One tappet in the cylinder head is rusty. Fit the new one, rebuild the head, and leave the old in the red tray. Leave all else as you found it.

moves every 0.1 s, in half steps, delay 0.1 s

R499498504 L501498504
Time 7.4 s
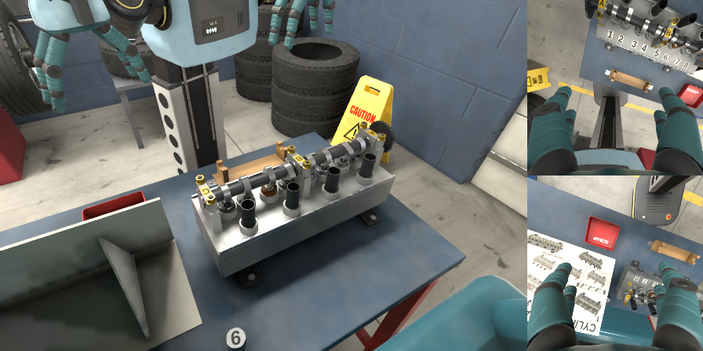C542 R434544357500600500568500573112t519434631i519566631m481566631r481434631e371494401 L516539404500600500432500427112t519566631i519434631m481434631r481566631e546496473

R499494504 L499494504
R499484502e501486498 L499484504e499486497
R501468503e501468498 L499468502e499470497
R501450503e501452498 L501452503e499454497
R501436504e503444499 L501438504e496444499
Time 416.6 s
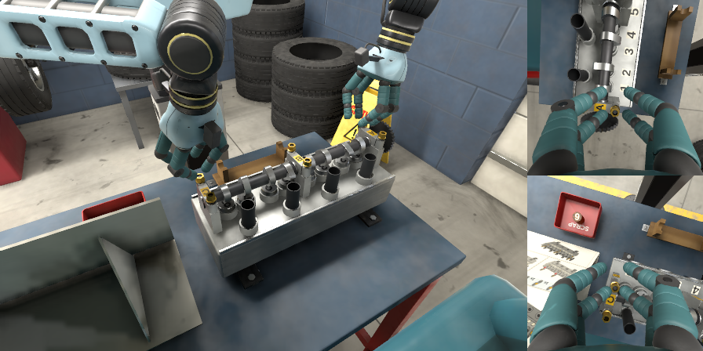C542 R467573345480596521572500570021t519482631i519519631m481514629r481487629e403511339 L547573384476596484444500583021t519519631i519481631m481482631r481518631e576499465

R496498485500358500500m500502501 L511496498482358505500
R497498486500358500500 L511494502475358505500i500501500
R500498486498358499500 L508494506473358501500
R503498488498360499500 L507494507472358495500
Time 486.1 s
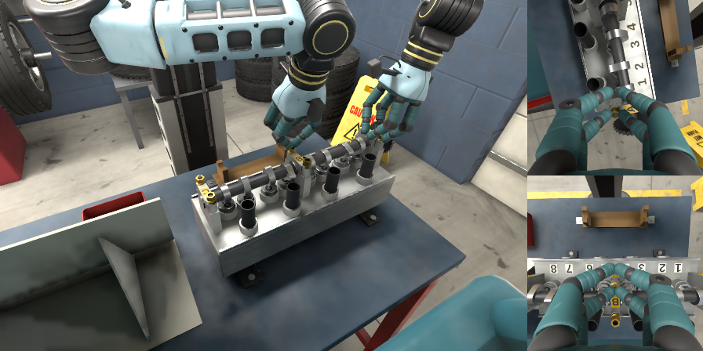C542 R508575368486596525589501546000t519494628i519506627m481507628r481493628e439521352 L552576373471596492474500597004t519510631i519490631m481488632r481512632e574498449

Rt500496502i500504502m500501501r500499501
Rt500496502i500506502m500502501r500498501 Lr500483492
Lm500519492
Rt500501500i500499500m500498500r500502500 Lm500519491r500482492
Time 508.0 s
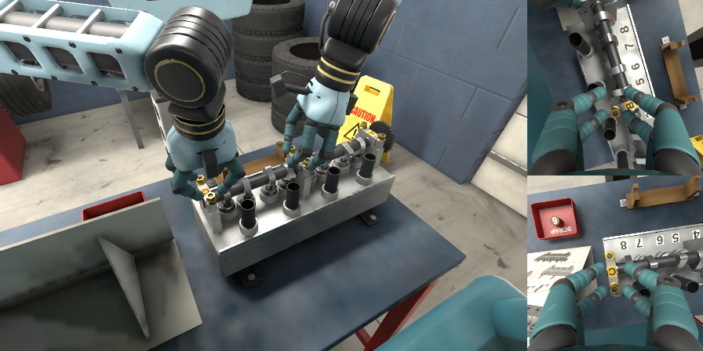C542 R474573335489596527591499541022t519481631i519519631m481519631r481481631e406513339 L512574352472596493477500597021t519519631i519481631m481481631r481518631e561498421

R490496491499362502500 L508496491499362502500
R492498490499360502500 L510498492499360502500e488460492
R495498487500358500500 L511498495497358501500
R497498486500358500500 L513498499497358501500
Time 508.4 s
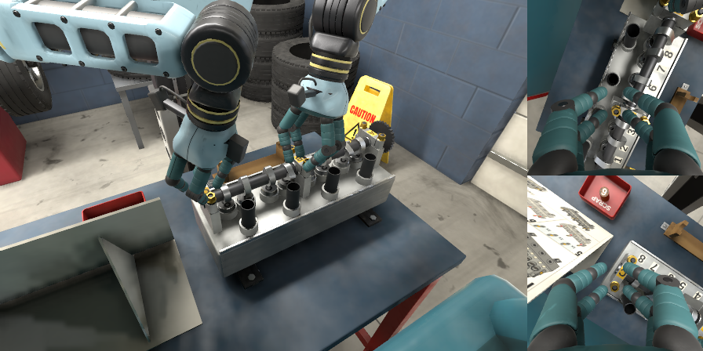C542 R472573333473596511538500592020t519482631i519518631m481519631r481481631e412511340 L514573349484596476416500555020t519518631i519482631m481481631r481518631e562493422

R500498486500358500500 L514498500497358501500
R503498485499358502500 L515498503500358500500
R506500487499358502500 L513498506500358500500
R509498490500360500500 L512498511498356499500e457496457
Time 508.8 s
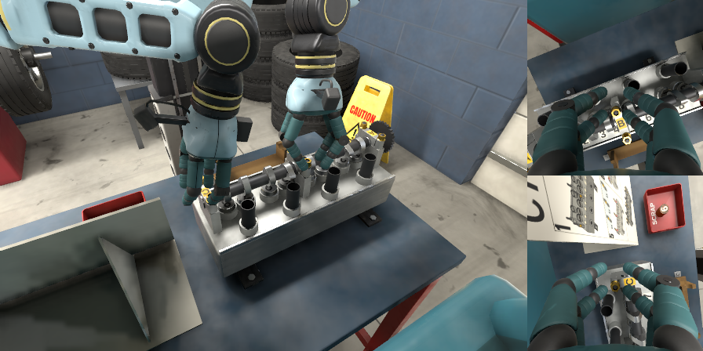C542 R472573329474596488460500592020t519482631i519518631m481519631r481481631e411508339 L517573349506596472402500479020t519518631i519482631m481481631r481518631e558488418

R512498493500360500500 L511498512498356499500e456498458
R512498496500360500500e452478496 L509498516499356497500
R513498499500358500500e451480498 L505498518501358498500
R513498502500358500500e447486500 L502498518500358500500
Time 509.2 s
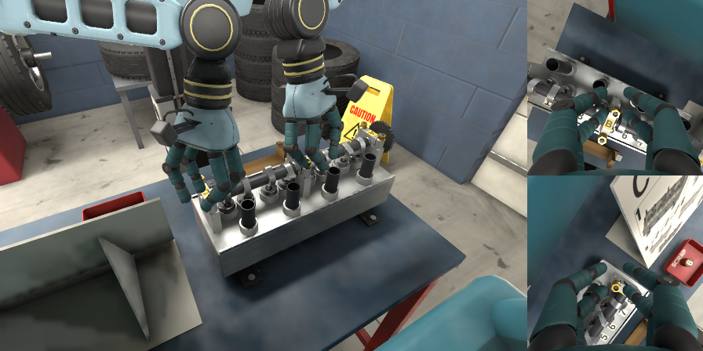C542 R475573327490596473406500535020t519482631i519518631m481519631r481481631e405505338 L520573351524596484448499415020t519518631i519482631m481481631r481518631e552488412

R516498506500358500500e446490502 L499498519500358500500
R516498508501358498500e445490504 L495498518500358500500
R515498510501358498500 L492498519500358500500
R511498512501360498500 L489500517500360500500
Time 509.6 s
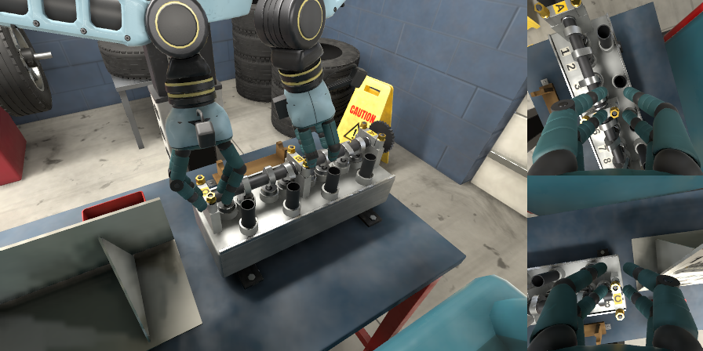C542 R478573328512596474410499457020t519482631i519518631m481519631r481481631e397503339 L520573354528596507525500403020t519518631i519482631m481481631r481518631e546490407

R509498516499360497500 L488500514500360500500
R506498516499360497500 L487498513500360500500
R503500517501358498500 L486500510502360501500
R500502517501358498500 L486502507502358501500
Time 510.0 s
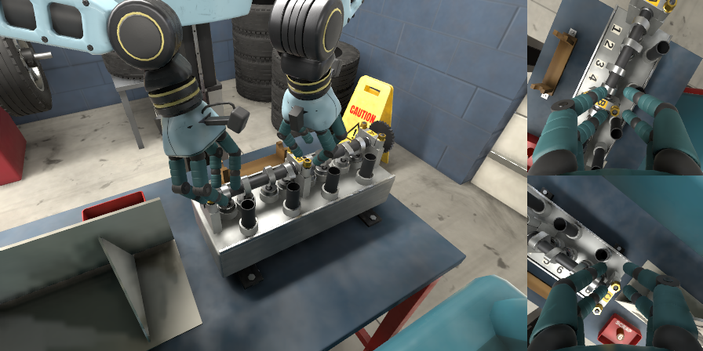C542 R480573330527596490468500405020t519482631i519518631m481519631r481481631e390502339 L518573356515596525587500450020t519518631i519482631m481481631r481518631e545494406

R499506516501364498500 L486508503502364501500
R497510515501378498500 L487512501500378500500
R496512514501400498500 L491512499500402500500
R498508511501432498500 L494508501500432500500
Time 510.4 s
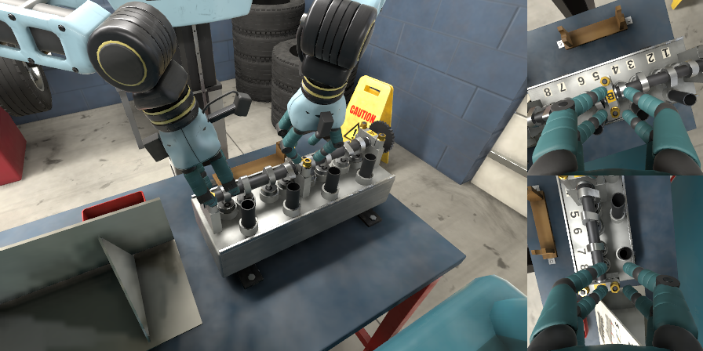C542 R479574333526596512542500409020t519482631i519518631m481519631r481481631e391505339 L515574356493596528597500525020t519518631i519482631m481481631r481518631e548496408

R497506508500460500500 L496504502500460500500
R498502506500480500500
R498500503
L499500502
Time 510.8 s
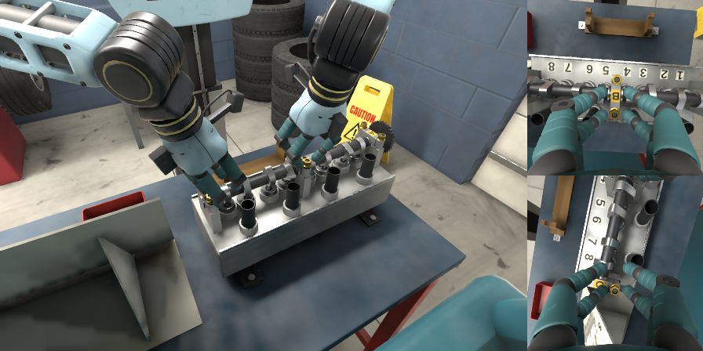C542 R479575334521596520568500426020t519482631i519518631m481519631r481481631e394507339 L514575356485596525585499553020t519518631i519482631m481481631r481518631e550497409

hold
hold
R501498503500502500500t500503500i500498500m500497500r500504500e503494499 Lt500497500i500503500m500503500r500497500
R501498503500504500500t500504500i500496500m500495500r500505500 L501498503499502502500t500495500i500505500m500504500r500495500
Rt500504500r500505500 Lt500495500m500504500
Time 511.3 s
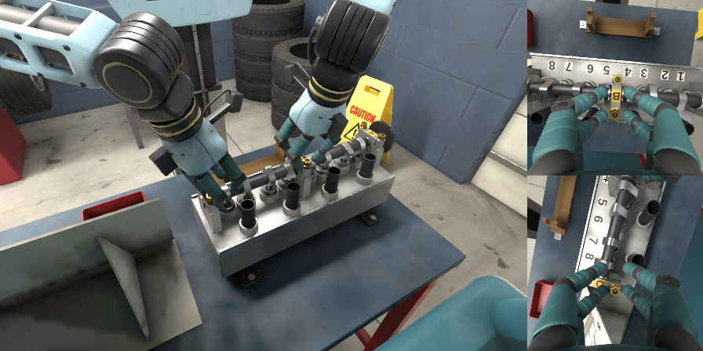C542 R479575334521596521569500427019t519482631i519518631m481518631r481482631e394506339 L514575356485596525585499553019t519518631i519482631m481482631r481518631e550497409

R499500502498504499500t500504500i500496500m500495500r500505500 Lt500495500i500505500m500504500r500495500
Rt500504500i500496500m500495500r500505500 L499500504500502500500t500496500i500504500m500504500r500495500
R499500502500504500500t500504500i500496500r500501500 Lm500504500
R499498502500504500500t500501500i500499500m500497499r500503499 L501500503500504500500t500498499i500503499m500503499r500496499
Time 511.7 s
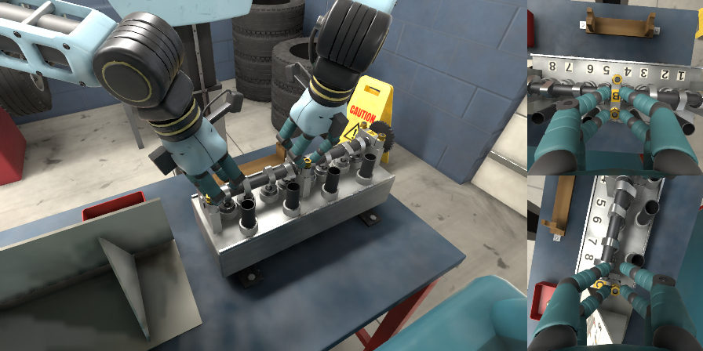C542 R479575334522596520567500426010t519488631i519513631m481513631r481487631e393506339 L514575356484596525585500553007t519512631i519488631m481486631r481513631e550497409

R502498501499508502500t500504498i500493497m500490496r500511496 L501500503500508500500t500495497i500509496m500510496r500490495
R502500501500518500500t500509495i500486493m500482491r500519491 L501500503500518500500t500491495i500515492m500516492r500483491
R503500499500534500500t500510495i500484492m500480490r500521490 L502498504500534500500t500492496m500517492
R503498495500568500500i500487493m500480490r500521489 L507498504500568500500t500495498i500508496m500514494r500486494
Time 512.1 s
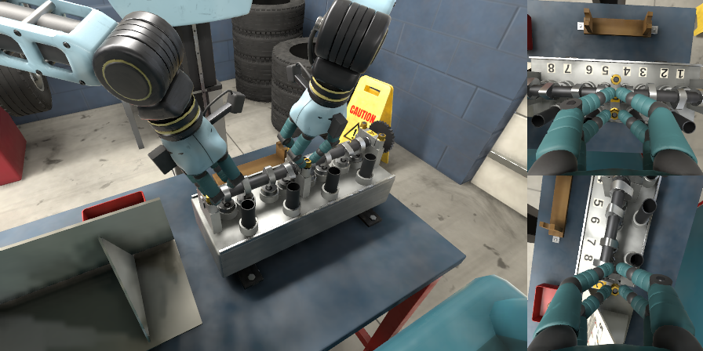C542 R479575334522596519565500424002t519491630i519509629m481512631r481487631e393506339 L514575356485596525587500550000t519508629i519493629m481487631r481512631e550497409

R504498491500600500500t500501500i500497499m500489495r500512495 L511498505500600500500t500502501i500498501m500504498r500496498
R502498489500624500500t500496502i500505502m500497499r500504498 L514498505500624500500t500503502i500496502m500503499r500497499
R499498487500634500500e490486501 L513498502499636497500t500503501
R497498486500638500500r500505498e504486498 L514498497499640497500t500499499i500502499m500507497r500493497e479484488
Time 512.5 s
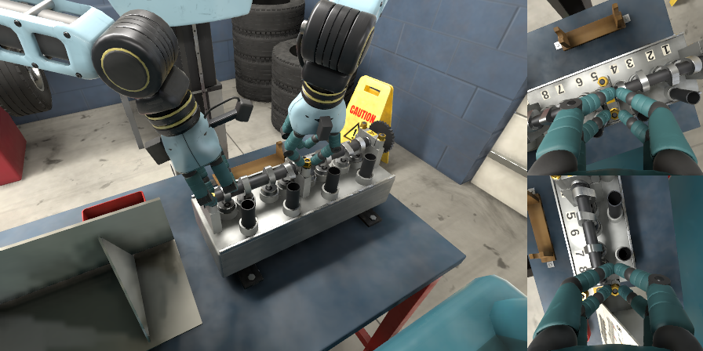C542 R480575332528596507521500402000t519492629i519506628m481512631r481488631e390505340 L516576357498596529600501504000t519509630i519493629m481487631r481512631e547497407

R496498488498640499500t500504498i500494498m500487495r500513495 L515498496499640497500t500492496i500511494m500516493r500483492e486478493
R493498488498640499500t500511494i500485492m500479489r500522489 L512498493501640498500t500487494i500518490m500523489r500477488
R490498491498642499500t500512494i500483491m500477488r500524488 L511498491501640498500t500489495
R488498492498642499500t500507497i500489494m500481490r500520490 L508498488500640500500t500497499i500506497m500514494r500486494
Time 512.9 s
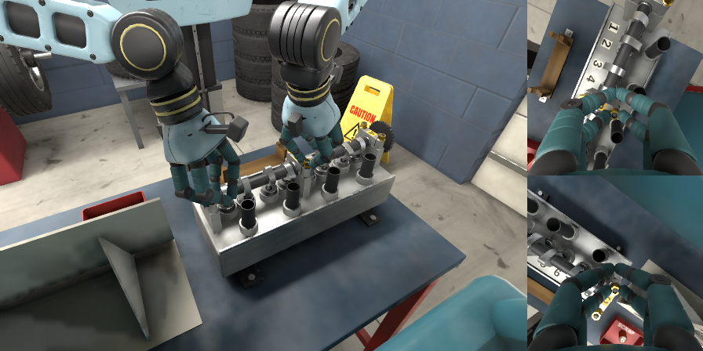C542 R479575329524596485447500415000t519493628i519506628m481512631r481488631e392503339 L519576356520596521573500432000t519506628i519495628m481487630r481511630e544494405

R486498495498642499500t500499500i500500499m500491496r500511495 L506498487500640500500t500504501i500496501m500504498r500496498
R487498498499640502500t500495502i500506502m500497499r500505498 L502498487500640500500t500505502i500495502m500503499r500497499
R484498502499640502500i500506502 L499498487500640500500i500496501
R485498504499640502500t500499500i500501500m500493497r500509496e559512501 L496498488498640499500t500499499i500501499m500508497r500493497e530484527
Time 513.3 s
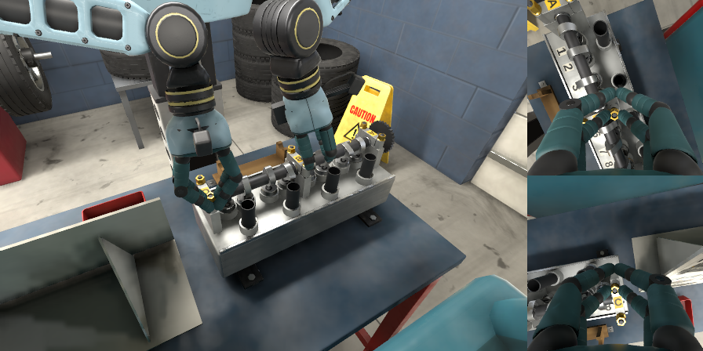C542 R476575327507596472402501479000t519492629i519507628m481512631r481487631e399505338 L520576353529596501502500400000t519509629i519493629m481486631r481512631e547491408

R486498507499640502500t500507497i500490495m500483492r500518492e555512501 L493500488500640500500t500492496i500512494m500517493r500484493e537482535
R486500510499640502500t500512494i500482491m500477488r500524488e553516504 L491500492500640500500t500487493i500518490m500523488r500477488
R488498514499640502500m500477488r500524488e547518505 L488498492500638500500t500490495i500516492m500522489
R490498515499640502500t500505498i500491496m500481491r500520491 L487498494500638500500t500497499i500506498m500513494r500486494
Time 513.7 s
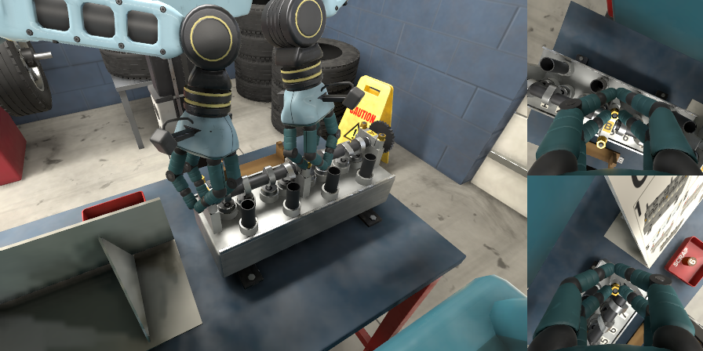C542 R474575328484596476416500555000t519493628i519505627m481512631r481488631e407507339 L519576350521596480430500428000t519507628i519496627m481488630r481512630e552488413

R493498517499640502500t500499500i500501500m500490496r500510496 L485498497499640502500t500503502i500496502m500503499r500496499
R495498518500640500500t500495502i500507503m500496499r500504499 L484498502499640502500t500504502i500494502m500502499r500497499
R499498519498640499500t500495502 L485498504499640502500m500503499
R502500518500640500500t500499501i500502501m500492497r500509497 L487500505499640502500t500499500i500501500m500507498r500492497
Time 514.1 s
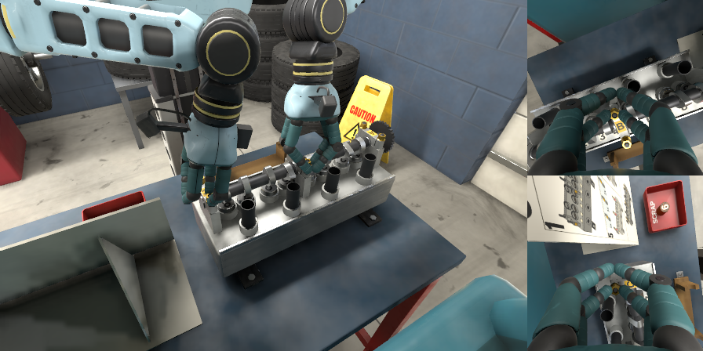C542 R472575330471596495480500598000t519492629i519507628m481513631r481488631e412510339 L516576349501596472400500499000t519509629i519493628m481487630r481513631e559489419

R502500518499638502500t500507497i500490495m500483492r500518492 L487500508499640502500t500492496i500511494m500516493r500483492
R506500516500638500500t500513494i500482490m500476487r500524487 L489500512499640502500t500487494i500519490m500522489r500476488
R510500514500640500500m500477488r500524487 L490500515499640502500r500477488
R511498512500640500500t500505498i500491496m500481491r500520490 L492498516501640503500t500497499i500506498m500513495r500485494e490538483
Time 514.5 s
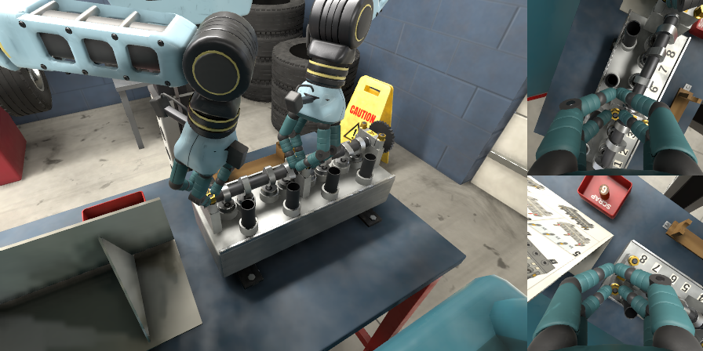C542 R472575333476596516555500583000t519493628i519505627m481512631r481488631e411513340 L513576350480596479429500570000t519507628i519495627m481489630r481512631e562495422

R513498509502632501500t500498501i500501501m500491497r500510496 L496498517502632501500t500504502i500496502m500503499r500495498e481532475
R510498507502596501500t500494502i500507503m500497499r500504498 L498498513501596503500t500505501i500495502m500502499r500496498e482522476
L499500509501554503500t500504501e487510484
Rt500499500i500501500m500492497r500509497 Lt500499500i500501500m500506498r500491497e492504490
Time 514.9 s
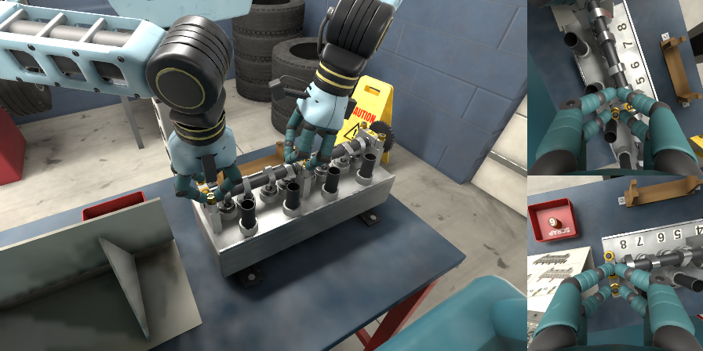C542 R475575335492596528597500525000t519491629i519507628m481512631r481487631e405516340 L512576352471596498494500600000t519510629i519493628m481488631r481513631e560500419

Rt500508497i500490495m500483492r500518492 Lt500492497i500511495m500515493r500483492
Rt500513494i500482491m500476488r500524488 Lt500487494i500518490m500522489r500476488
Rm500477488 Li500515491
Rt500505498i500492496m500482491r500519491 Lt500497499i500504498m500512495r500486494
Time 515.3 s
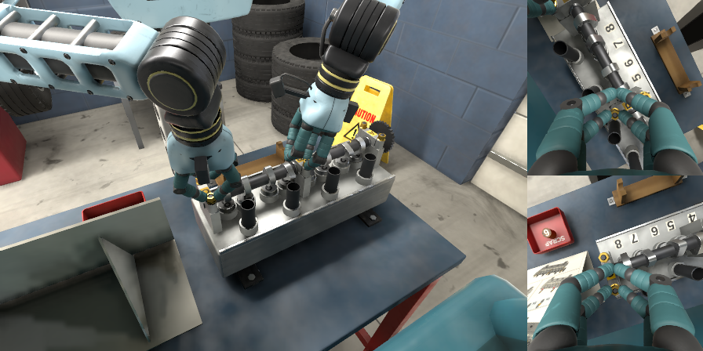C542 R475575335495596529599500516000t519493628i519505627m481512631r481488631e404516340 L512576353470596501503500600000t519507628i519496627m481488630r481512630e560500419

Rt500502499i500496498m500485493r500516493 Lt500499500i500501499m500509496r500489496
Rt500497501i500502501m500492496r500509496 Lt500504501i500495501m500504498r500495498
Rt500490502i500511503m500502499r500499499 L499498502500498500500t500510502i500488503m500497500r500502500
Rt500487503i500515504m500506500r500494500 Lt500512502i500486503m500494500r500506500
R501496503500498500500t500490502m500506500r500494500 L499496502500498500500i500489503m500494501r500506500
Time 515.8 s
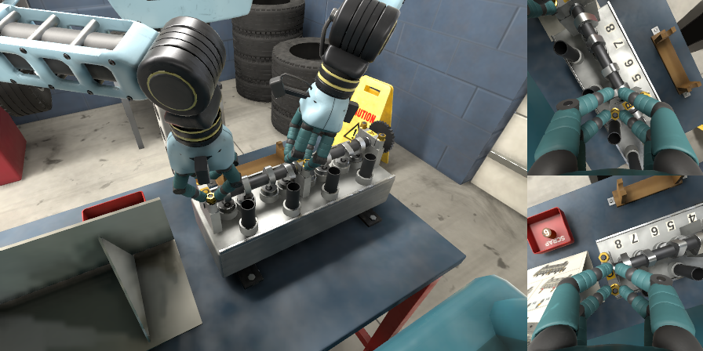C542 R475575335495596529599500517006t519487629i519510628m481513630r481487631e404516340 L512576353470596501502500600008t519513630i519489629m481486630r481514631e560500419

R499494502500496500500i500507502m500505501r500494500 L499494502500496500500t500504501
R497492501500486500500t500499500r500497500 L499492502500488500500i500498501m500498501
R494488501498470499500t500501500m500501500r500499500 L500488500500470500500r500501500
R493488500498444499500r500501500 L501488496500444500500t500499500r500499500
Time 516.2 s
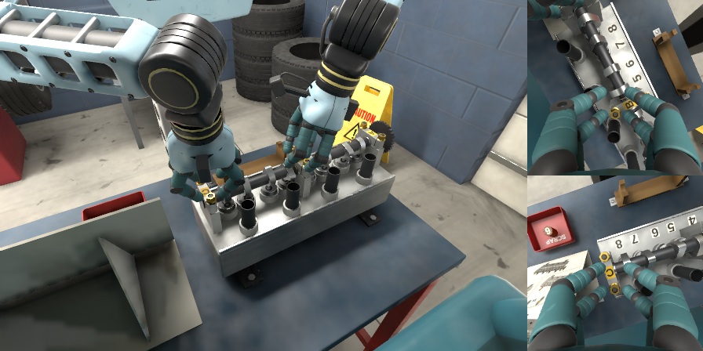C542 R475575335494596529598500521023t519480631i519519631m481519631r481481631e405516340 L512575353470596500498500600023t519520631i519481631m481481631r481519631e560499419

R489488498500412500500 L503488492498412499500i500501500r500499500
R489492495500384500500t500501500i500499500 L506492492500384500500t500499500
R488494492500368500500 L507494490500368500500
R490496491499362502500 L510496492499360502500e496458502
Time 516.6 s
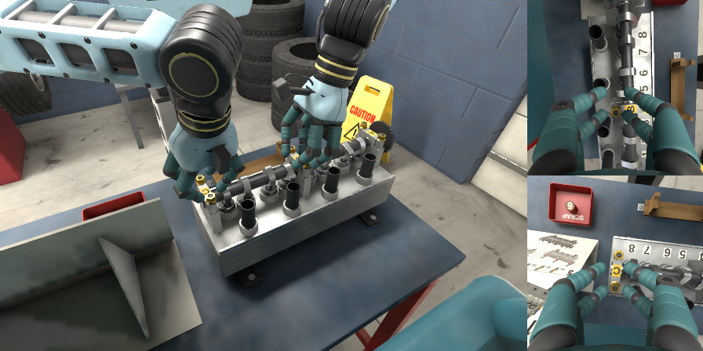C542 R473573334482596522576500565022t519481631i519519631m481519631r481482631e408514340 L513574351475596486451500587021t519519631i519481631m481481631r481518631e562496421

R491498489499360502500 L510496492499360502500e485456490
R495498487499358502500 L511498495499358502500e478456483
R497498486500358500500 L513498499500358500500
R500498486500358500500 L513498502498358499500
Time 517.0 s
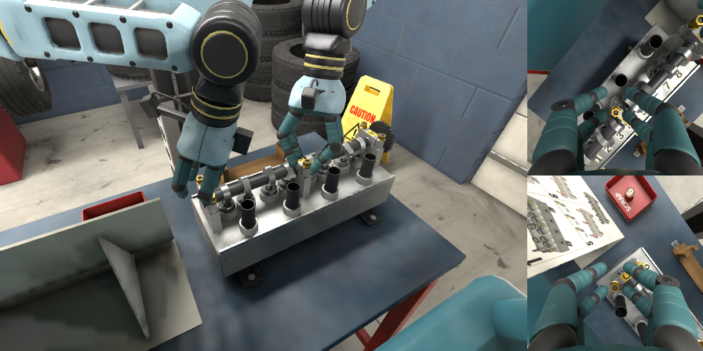C542 R472573332472596505517500599021t519482631i519518631m481519631r481482631e412511340 L515573349489596473407500536021t519519631i519482631m481481631r481518631e561489421

R503498488500360500500 L515498503498358499500
R508498488500360500500e475474495 L514498507498358499500
R508498491499360502500 L513498509498358499500
R510498492500358500500 L511498512500356500500
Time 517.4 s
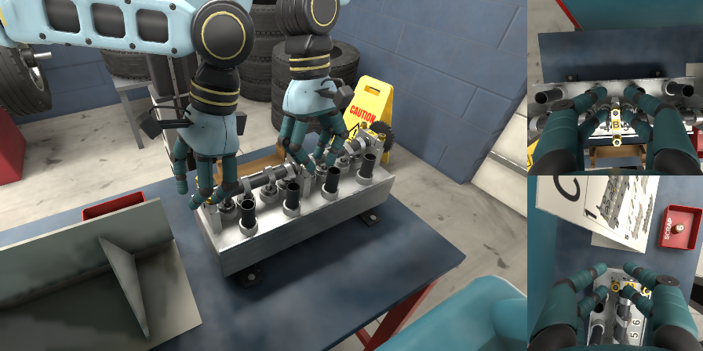C542 R473573328479596481433500575020t519482631i519518631m481519631r481482631e410508339 L518573349514596475414500449020t519519631i519482631m481481631r481518631e555486416

R512498496500358500500 L507498514500356500500e456504461
R516498498500358500500 L503498517500358500500
R515498503498358499500 L501498520501358498500
R516498506498358499500 L498498521501358498500
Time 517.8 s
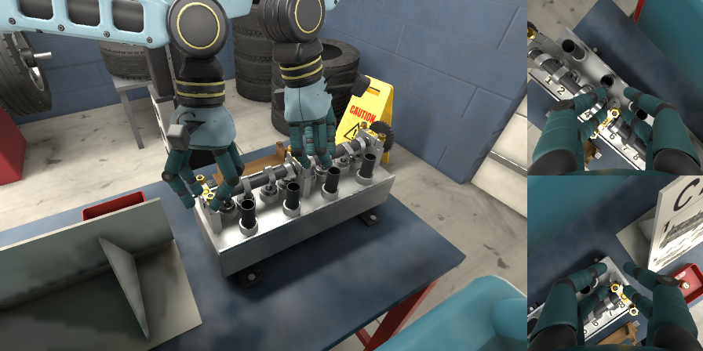C542 R476573327498596471400500504020t519482631i519518631m481519631r481482631e403505338 L520573352527596493477500403020t519519631i519482631m481481631r481518631e549486410

R513498509501358498500 L497500519501358498500
R514498512501360498500e453490505 L493500517501360498500
R511498512501360498500 L490500515500360500500
R510498514499360497500 L488498514500360500500
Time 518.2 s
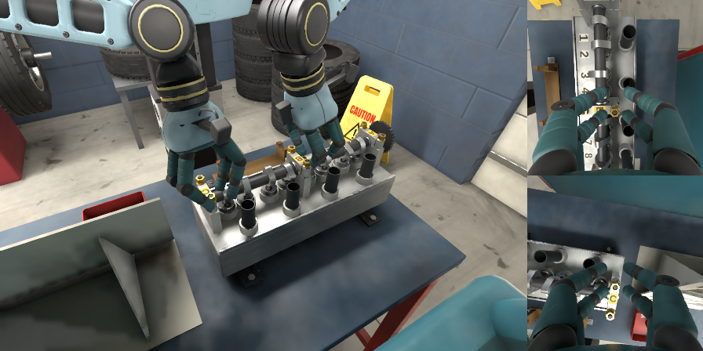C542 R478573328519596479428500431020t519482631i519518631m481519631r481482631e394503339 L519573355524596516554500416020t519519631i519482631m481481631r481518631e544490406

R506498516501358498500 L487498513500358500500
R503500517501358498500 L486500510500358500500
R500502517501358498500 L487502505500358500500e514512507
R500506517501364498500 L486508503500364500500e518506512
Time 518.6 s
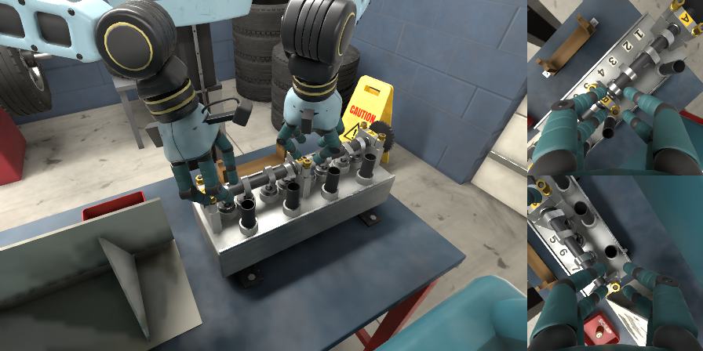C542 R480573331528596500499500400020t519482631i519518631m481519631r481482631e390503340 L517573357506596528598500480020t519519631i519482631m481481631r481518631e544493406

R496510517501378498500 L487512501500380500500
R495512514501400498500 L490512501500402500500
R496508509499432497500 L494508501502432501500
R497506508500460500500 L496504502501460503500
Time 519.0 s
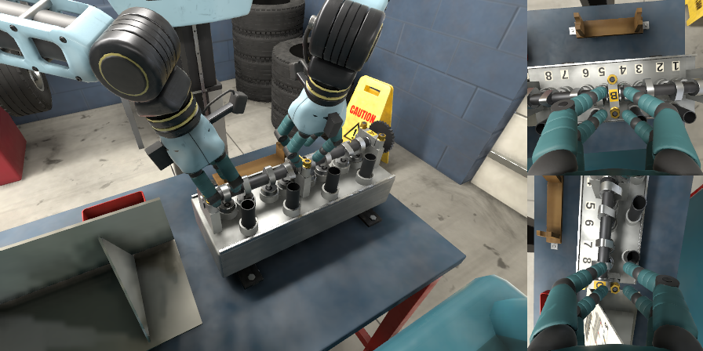C542 R479575333523596518560501420020t519482631i519518631m481519631r481482631e392506339 L514575356488596526590499544020t519519631i519482631m481481631r481518631e548493408

hold
R498500503500492500500
L499500502
hold
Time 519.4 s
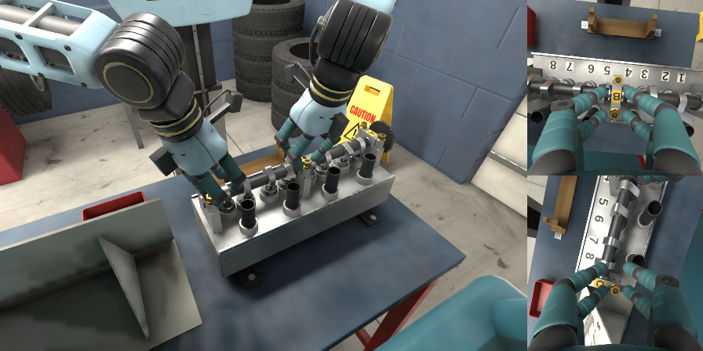C542 R479575334521596521570500428020t519482631i519518631m481519631r481482631e394507339 L514575356484595525584500555020t519519631i519482631m481481631r481518631e549494409

hold
Rt500503500i500496500m500498500r500503500 L501498503498502499500t500496500i500504500m500504500r500497500
R501498503500502500500t500504500i500495500m500496500r500504500 L501498503498506499500t500495500i500505500m500506500r500496500
Rt500504500i500495500r500504500 Lt500495500i500505500r500496500
Rt500504500i500495500m500496500r500504500 L501500503500504500500t500495500i500505500m500506500r500496500
